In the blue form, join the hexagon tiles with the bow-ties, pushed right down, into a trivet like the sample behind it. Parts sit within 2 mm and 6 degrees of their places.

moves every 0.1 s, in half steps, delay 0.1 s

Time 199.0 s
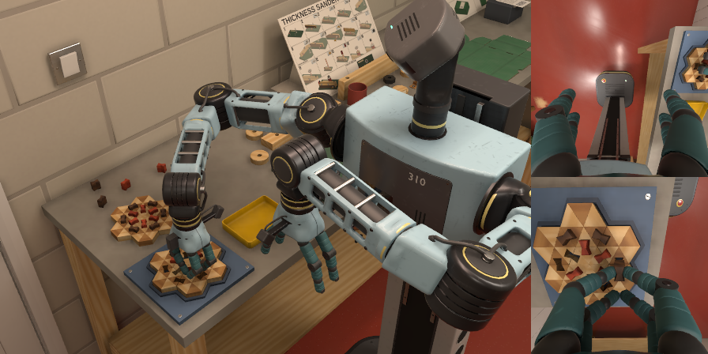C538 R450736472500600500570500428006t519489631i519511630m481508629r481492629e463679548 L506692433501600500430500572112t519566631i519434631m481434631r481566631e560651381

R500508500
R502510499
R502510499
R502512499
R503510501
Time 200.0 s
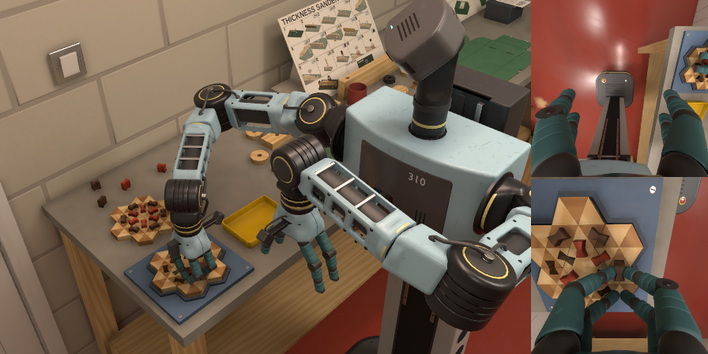C538 R450740472499600500570501428006t519489631i519511630m481508629r481492629e464680548 L506692433501600500430500572112t519566631i519434631m481434631r481566631e560651381

R503508501
R503508501
hold
hold
hold
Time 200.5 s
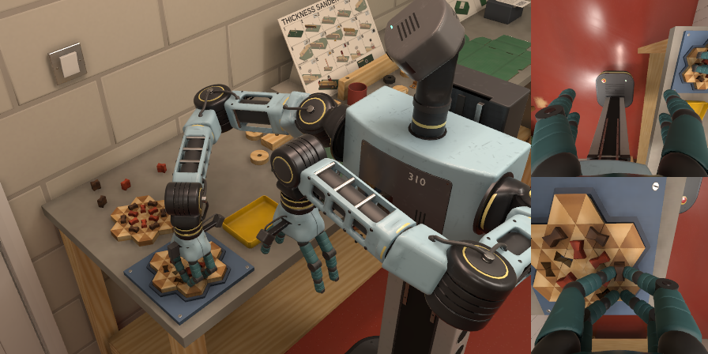C538 R450742472499600500570501428006t519489631i519511630m481508629r481492629e464681547 L506692433501600500430500572112t519566631i519434631m481434631r481566631e560651381

Ri500497499
Rt500501500i500499500
Rt500499500i500501500m500501500r500499500
Rt500497500i500503500m500504500r500496500
Rt500497500i500503500
Rt500497500r500496500
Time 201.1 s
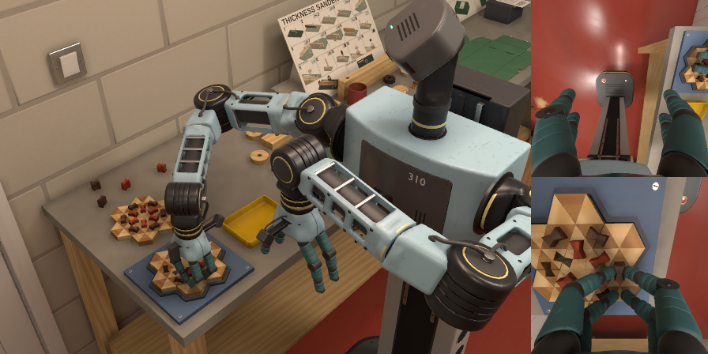C538 R450742472499600500570501428009t519487631i519513630m481510629r481491629e464681547 L506692433501600500430500572112t519566631i519434631m481434631r481566631e560651381

Rm500503501r500496501
Ri500501500m500503501r500496501
Rt500499500m500503501r500497501
Ri500501500m500503501r500497501
Ri500501501
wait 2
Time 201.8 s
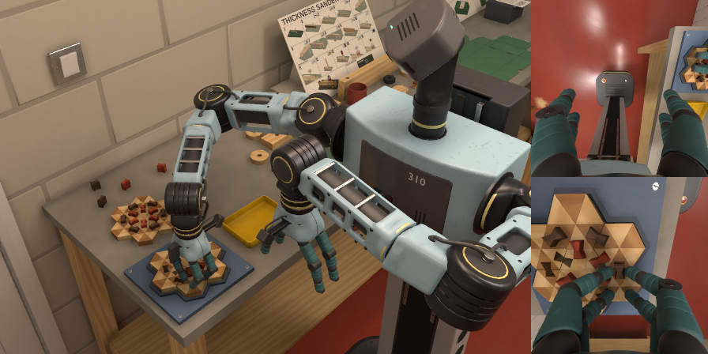C538 R450742472499600500570501428015t519484631i519516631m481515631r481484631e464681547 L506692433501600500430500572112t519566631i519434631m481434631r481566631e560651381

R501480502
R500464509500498500500
R487452532500490500500
R475456560500482500500
R460466593500472500500
R455480613500468500500
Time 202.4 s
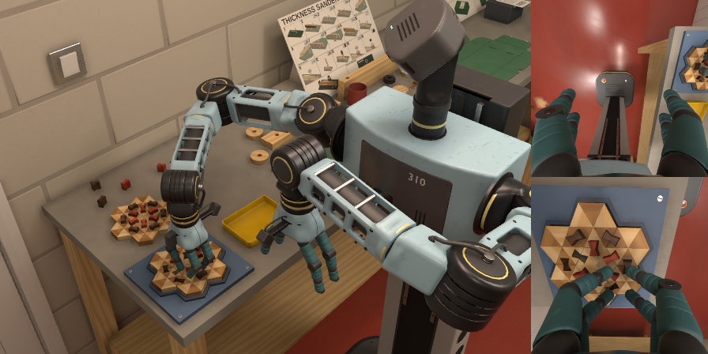C538 R448736477499600500573500432015t519484631i519516631m481516631r481484631e465677552 L506692433501600500430500572112t519566631i519434631m481434631r481566631e560651381

R453488626500464500500
R456494631502464499500
R460496631503464501500
R466498633503466501500e565446543
R471498635501466502500e564454537
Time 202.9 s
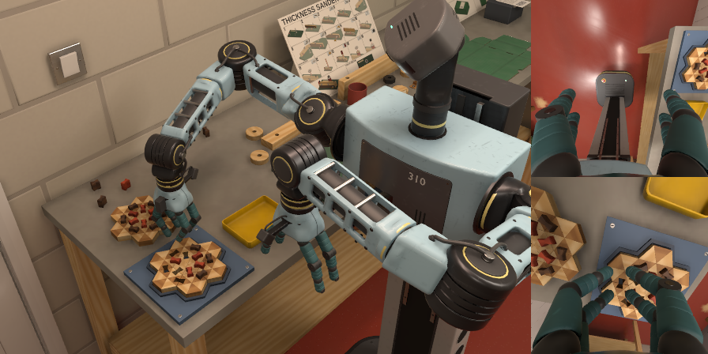C538 R437733506500600499589500455015t519484631i519516631m481516631r481484631e482658568 L506692433501600500430500572112t519566631i519434631m481434631r481566631e560651381

R475498637500468500500
R480498639500468500500
R484498639503468501500
R491498638503466501500
R495498638503468501500
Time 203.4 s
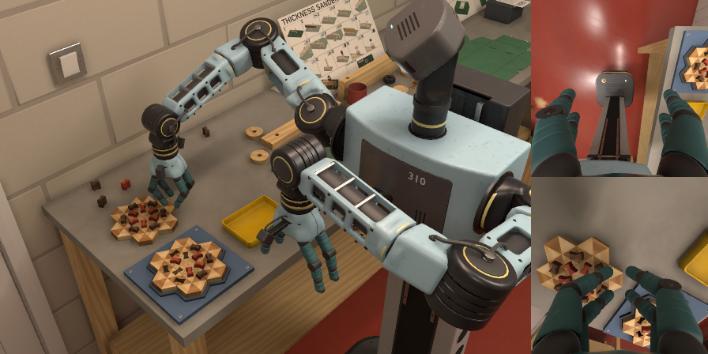C538 R432733533500600499597500475015t519484631i519516631m481516631r481484631e492651573 L506692433501600500430500572112t519566631i519434631m481434631r481566631e560651381

R500498638501468502500e542496516
R503496640501468502500
R509498639501468502500
R514498639503468501500
R517498637503470501500
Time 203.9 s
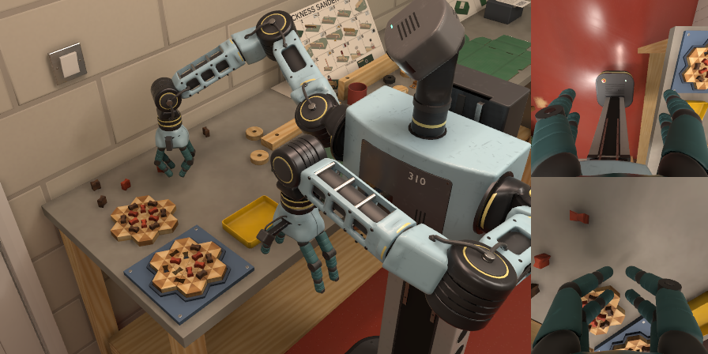C538 R432733563500600498600500499015t519484631i519516631m481516631r481484631e502650576 L506692433501600500430500572112t519566631i519434631m481434631r481566631e560651381

R522498637502470499500
R528498636502470499500e519520510
R534498635503468501500e517524511
R538498634503468501500e514528510
R542500632503468501500
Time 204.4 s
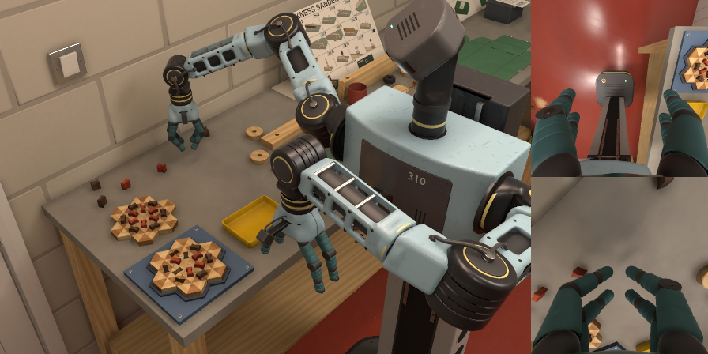C538 R436733593500600499598500522015t519484631i519516631m481516631r481484631e507652579 L506692433501600500430500572112t519566631i519434631m481434631r481566631e560651381

R543506622503470501500
R543514608503474501500
R536522587503478501500
R530528566503484501500
R518528538
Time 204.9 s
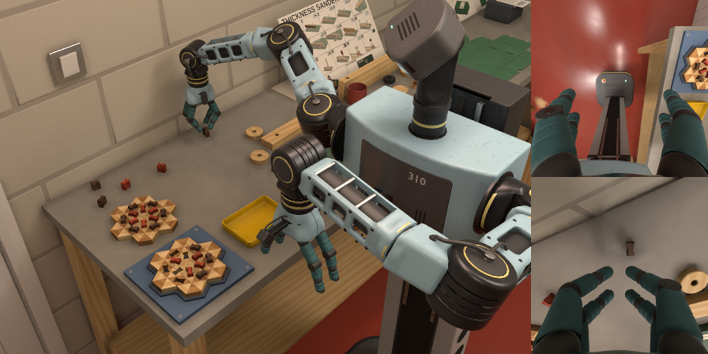C538 R445735618500600499591501542015t519484631i519516631m481516631r481484631e508659580 L506692433500600500430500572112t519566631i519434631m481434631r481566631e560651381

R508522516
R504512503502498499500
hold
R502500499
hold
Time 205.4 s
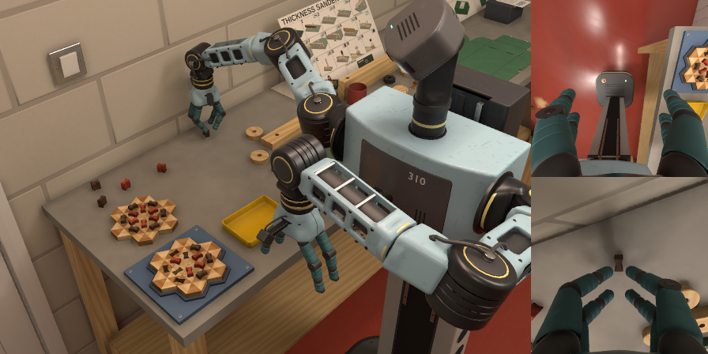C538 R447740623500600500589500546015t519484631i519516631m481516631r481484631e506662580 L506692433501600500430500572112t519566631i519434631m481434631r481566631e560651381

hold
R502516499
R503530501501500502500
R503536501
R503528501
R502516499
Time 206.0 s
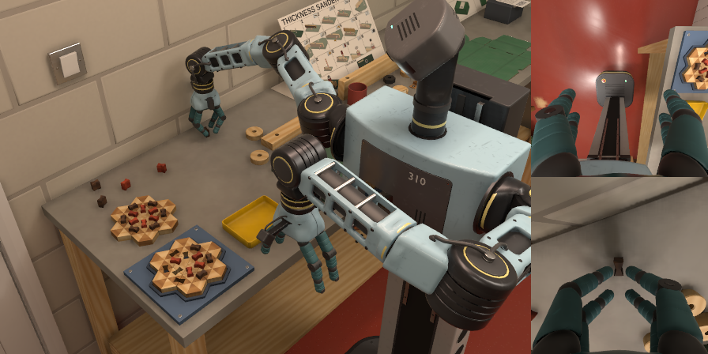C538 R447745623500600500589500546015t519484631i519516631m481516631r481484631e505665580 L506692433501600500430500572112t519566631i519434631m481434631r481566631e560651381

hold
R504500498
hold
hold
Rt500504500i500494499m500495500r500504500
hold
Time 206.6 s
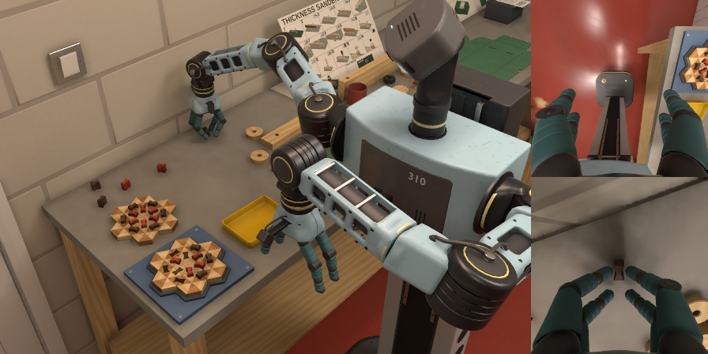C538 R447746623500600500589500546015t519484631i519516631m481516631r481484631e505665580 L506692433501600500430500572112t519566631i519434631m481434631r481566631e560651381

Rt500504500i500495500m500495500r500504500
Rt500501500i500499500m500498500r500501500
R503494501t500502499i500496498m500496498r500504498
R503480501
R502460499t500503499i500495498m500496498r500504499
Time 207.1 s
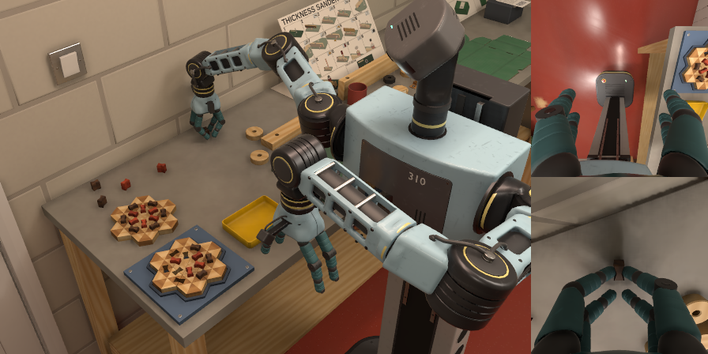C538 R447746623500600500589500546007t519488631i519511631m481510631r481488630e505665580 L506692433501600500430500572112t519566631i519434631m481434631r481566631e560651381

R498436488500502500500i500496499
R492422472500508500500e513462500
R478430440500516500500m500499500e514460497
R461448408498526501500e506462495
R452470383498532501500e494464492
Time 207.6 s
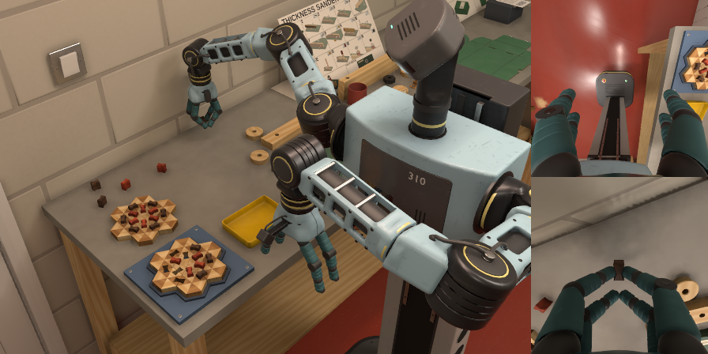C538 R445734619500600501591500542005t519489631i519510631m481507629r481492630e508658580 L506692433501600500430500572112t519566631i519434631m481434631r481566631e560651381

R451484372497536499500e488472490
R456494367497536499500
R459498366497536499500
R465500363498536501500
R469500363498536501500
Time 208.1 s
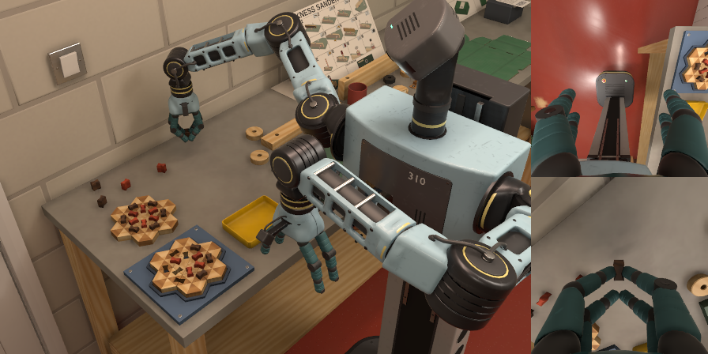C538 R434730593500600501598500518005t519489631i519510631m481507629r481492630e506651578 L505692433501600500430500572112t519566631i519434631m481434631r481566631e560651381

R474500363498536501500e467494488
R478498363497536499500e464500487
R483498360497536499500e461502486
R487498362497536499500e459506485
R492500360498538501500
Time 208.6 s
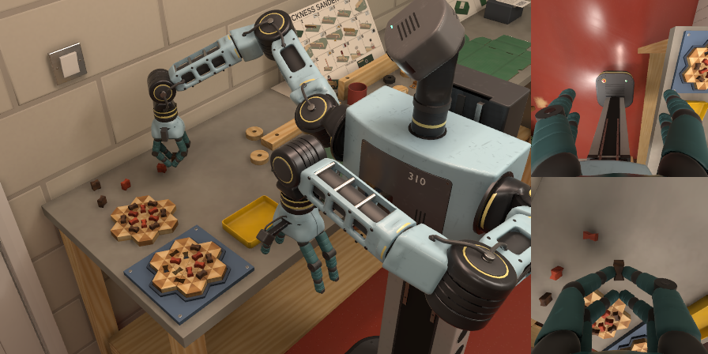C538 R428730564500600501600500491005t519489631i519510631m481507629r481492630e499649575 L506692433501600500430500572112t519566631i519434631m481434631r481566631e560651381

R495500361498538501500
R499500360498538501500
R505498362498538501500
R509498362498538501500
R514498362497538499500
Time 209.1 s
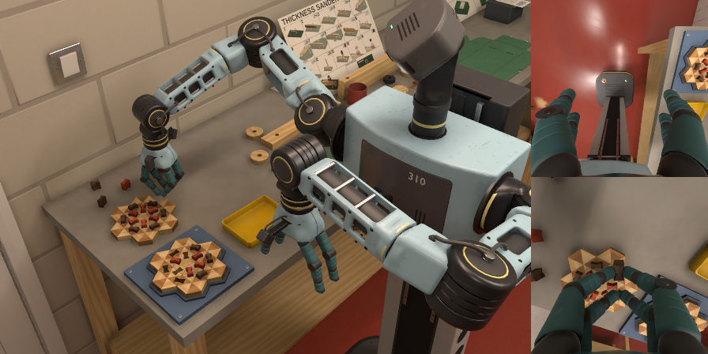C538 R427730530500600501592501461005t519489631i519510631m481507629r481492630e487653570 L506692433501600500430500572112t519566631i519434631m481434631r481566631e560651381

R518500362497538499500
R522502365497540499500
R524506373498538501500
R524512386498536501500
R523522409498528501500
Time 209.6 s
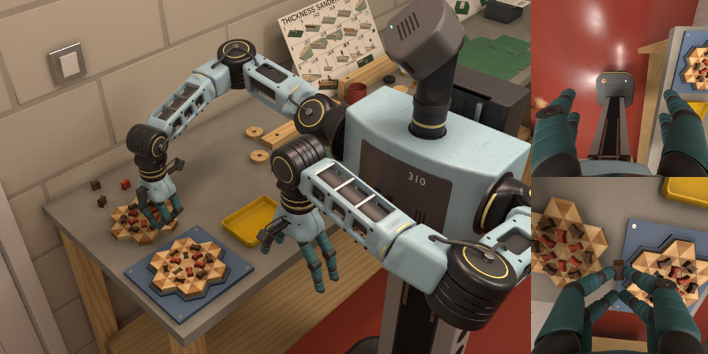C538 R430731504500600500579500439005t519489631i519510631m481507629r481492630e476663564 L506692433501600500430500572112t519566631i519434631m481434631r481566631e560651381

R519530433498520501500
R513530460498512501500
R507526483
hold
hold
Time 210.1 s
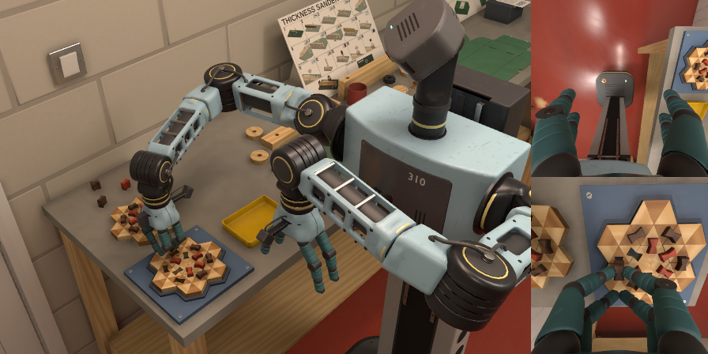C538 R433737490500600500569500428005t519489631i519510631m481507629r481492630e469672557 L506692433501600500430500572112t519566631i519434631m481434631r481566631e560651381

hold
hold
R503502501
R503506501501498497500
R503508501
R503508501
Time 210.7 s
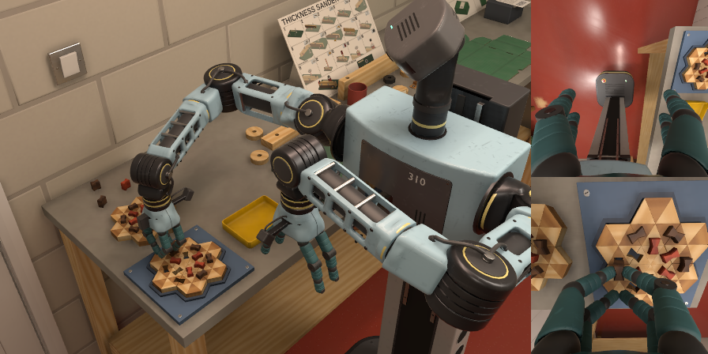C538 R433738490501600500570499428005t519489631i519510631m481507629r481492630e469673557 L506692433501600500430500572112t519566631i519434631m481434631r481566631e560651381

R502508499
R503508501
R503508501
R503508501
R503508501
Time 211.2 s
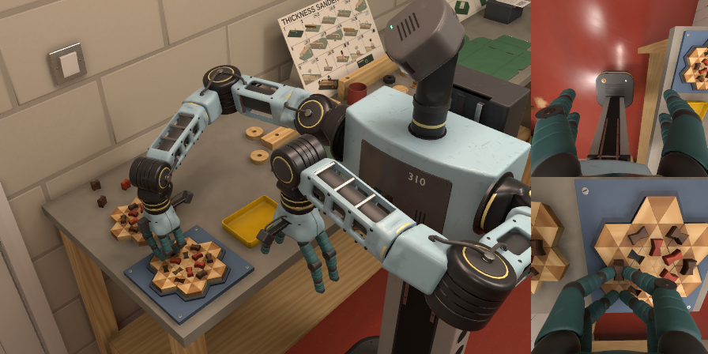C538 R433740490501600500570499429005t519489631i519510631m481507629r481492630e469673556 L506692433501600500430500572112t519566631i519434631m481434631r481566631e560651381

R504508498
R504506498
hold
R503500501
hold
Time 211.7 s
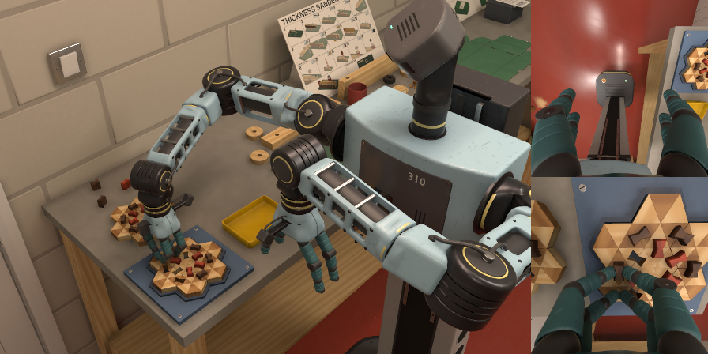C538 R433742490501600500570499429005t519489631i519510631m481507629r481492630e468674556 L506692433501600500430500572112t519566631i519434631m481434631r481566631e560651381

hold
Rt500501500i500498499
Rt500499500i500499500
Rt500498500i500502500m500502500r500498500
Rt500496500i500504500m500504500r500496500
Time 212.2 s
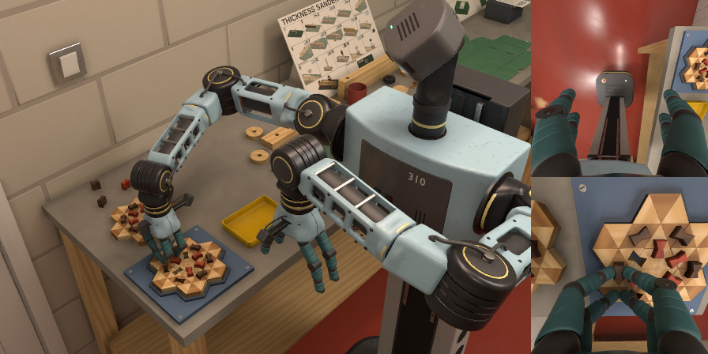C538 R433742490501600500570499429006t519488631i519510631m481507629r481492630e469674556 L506692433501600500430500572112t519566631i519434631m481434631r481566631e560651381

Rt500497500
Rt500499500i500503500m500505501r500496501
Rt500499500i500502500m500505501r500496501
Ri500502500
Rm500503501r500497501
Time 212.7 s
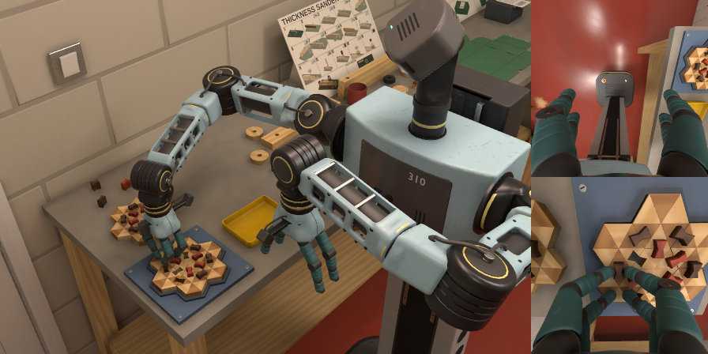C538 R433742490501600500570499429014t519485631i519514631m481512630r481487630e469674556 L506692433501600500430500572112t519566631i519434631m481434631r481566631e560651381

Rm500502501
Rm500502501
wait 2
R501480502
R500462509500502500500r500498500
R495452534500512500500r500499500
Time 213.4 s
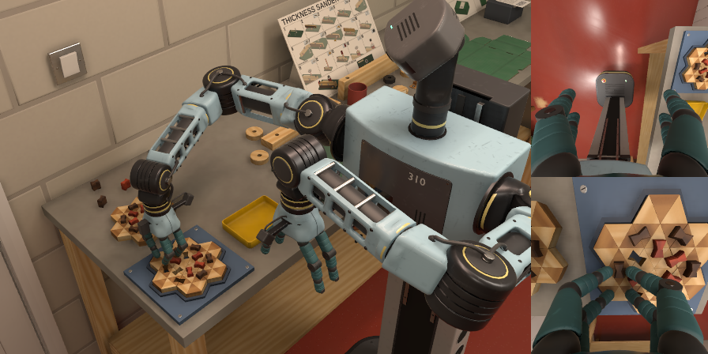C538 R432741490501600500570499428016t519484631i519516631m481516631r481485631e469674556 L506692433501600500430500572112t519566631i519434631m481434631r481566631e560651381

R489458566500522500500
R480468601500532500500
R475478621500538500500e554434547
R472488632501540502500e555442541
R473494634501542502500
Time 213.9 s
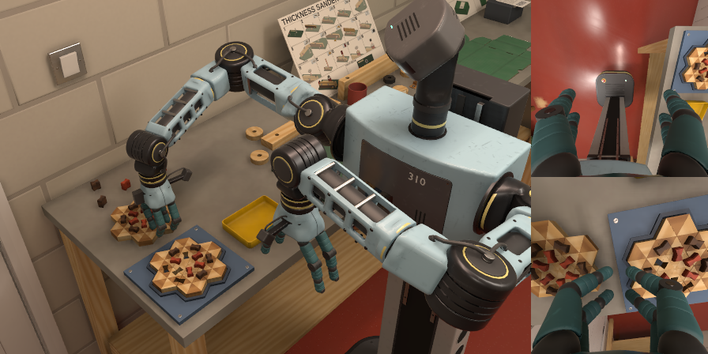C538 R429733508501600499555499416016t519484631i519516631m481516631r481484631e476662564 L506692433501600500430500572112t519566631i519434631m481434631r481566631e560651381

R474498636501542502500
R472496636500544500500
R472496636502544499500
R472498636503544501500
R472498636503542501500
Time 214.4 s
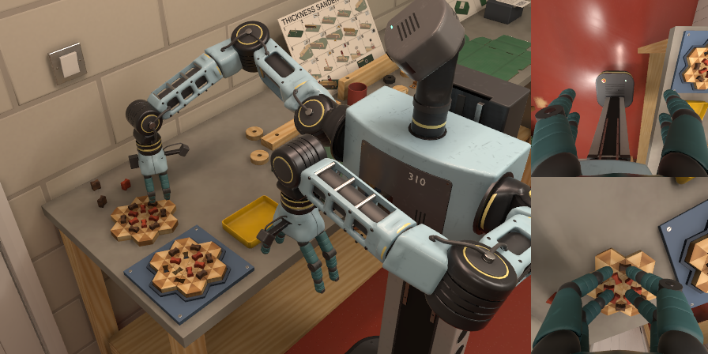C538 R422733537501600499525499403016t519484631i519516631m481516631r481484631e486653570 L506692433501600500430500572112t519566631i519434631m481434631r481566631e560651381

R472498636501542502500
R472498636501542502500e500510504
R473500634503542501500e492520502
R473506627503540501500
R476514614503536501500
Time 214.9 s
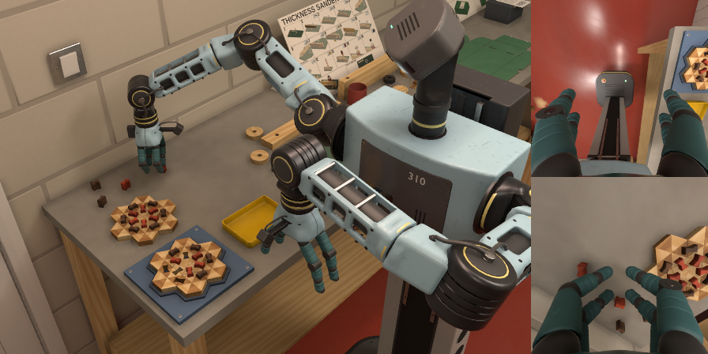C538 R415733567500600499494499400016t519484631i519516631m481516631r481484631e488652571 L506692433500600500430500572112t519566631i519434631m481434631r481566631e560651381

R482522591503530501500
R488528567503522501500
R493528539
R498524517503506501500
R502514504
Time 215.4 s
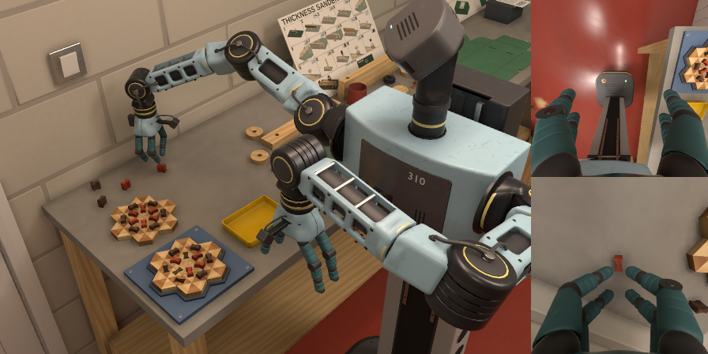C538 R412739584500600499475500403016t519484631i519516631m481516631r481484631e483659569 L506692433500600500430500572112t519566631i519434631m481434631r481566631e560651381

R504506498
hold
hold
R501514497
R501530497499498503500
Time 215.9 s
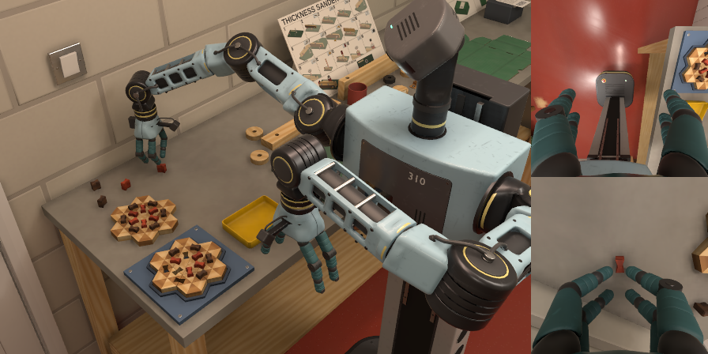C538 R412740584500600500475500403016t519484631i519516631m481516631r481484631e483659569 L506692433501600500430500572112t519566631i519434631m481434631r481566631e560651381

R501536497
R502528499
hold
R504504498
hold
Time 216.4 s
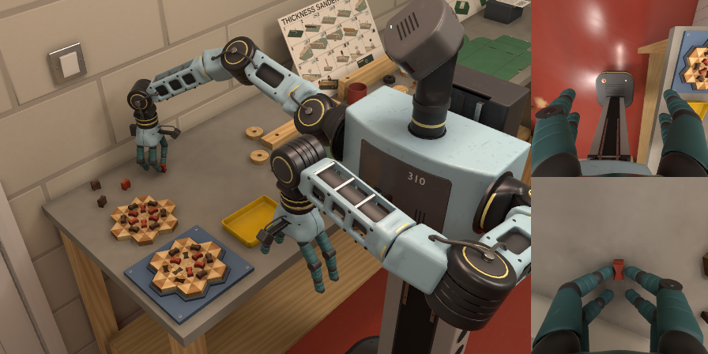C538 R411746583499600500476500403016t519484631i519516631m481516631r481484631e481661568 L506692433501600500430500572112t519566631i519434631m481434631r481566631e560651381

hold
hold
Rt500504500i500496500m500495500r500505500
hold
Rt500504500i500496500m500495500r500505500
Rt500501500i500499500r500502500
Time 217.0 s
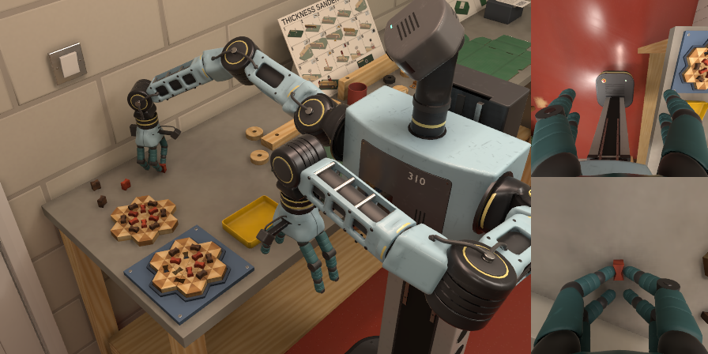C538 R411746583499600500476500403009t519487631i519513631m481512631r481487631e481661568 L506692433501600500430500572112t519566631i519434631m481434631r481566631e560651381

Rt500503499i500495498m500495498r500505498
Rt500501499i500498499m500498499r500502499
Rt500503499i500496498m500496498r500504498
Ri500497499r500503499
R503488501
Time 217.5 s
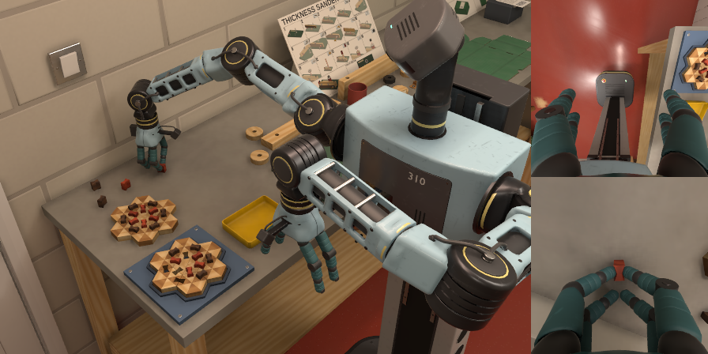C538 R411746583499600500476500403006t519489630i519511630m481508630r481492630e481661568 L506692433501600500430500572112t519566631i519434631m481434631r481566631e560651381

R503472501
R503448494500498500500
R507428483500496500500
R514424457500488500500
R522436421500480500500e532466513
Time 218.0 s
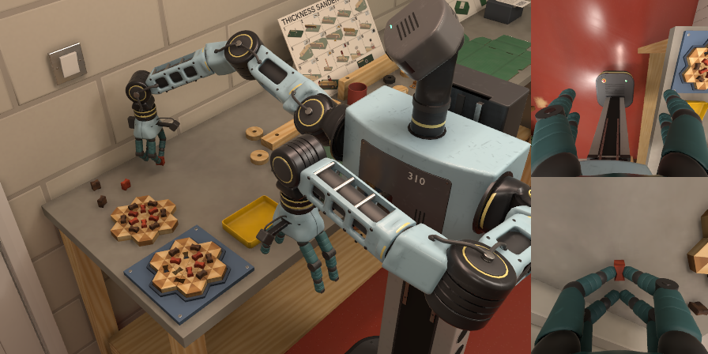C538 R412737582499600500477500403006t519489630i519511630m481507629r481493629e483658569 L506692433501600500430500572112t519566631i519434631m481434631r481566631e560651381

R530458392499470498500e528472510
R532476375499466498500e522480507
R534490370499464498500e510486502
R534496365499464498500e502494499
R534498365497464499500
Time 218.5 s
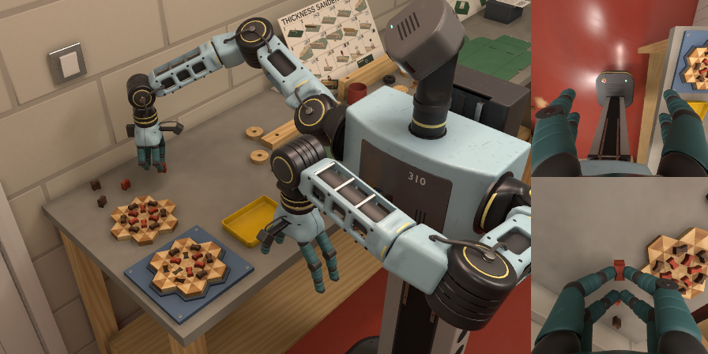C538 R417730558499600501499501400006t519489630i519511630m481507629r481493629e489651571 L506692433501600500430500572112t519566631i519434631m481434631r481566631e560651381

R534500365497464499500
R534500367497464499500
R534500367499464498500
R534498367497464499500
R534498367497464499500
